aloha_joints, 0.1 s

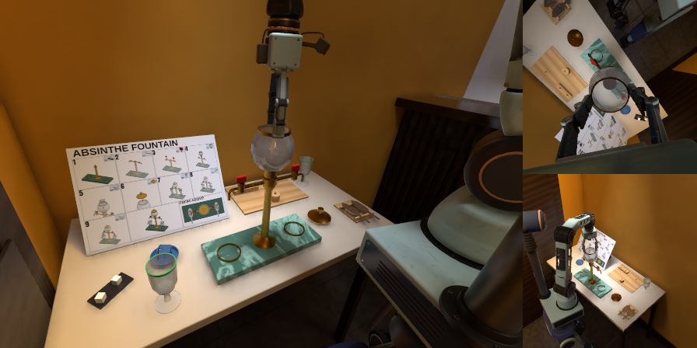R joints -30 7 10 104 -1 69 141, 349 262 386, 0 0 -100, -98 18 0, 80. Torso joints 392. Base. Camera -164 459 535, 84 -28 -46, -29 -96 6
[-0.524, 0.119, 0.180, 1.822, -0.024, 1.208, 2.468, 0.58, 0.392, 0.000, 0.000, 0.000]

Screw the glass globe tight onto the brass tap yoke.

[-0.535, 0.117, 0.170, 1.824, -0.018, 1.203, 2.630, 0.53, 0.392, 0.000, 0.000, 0.000]
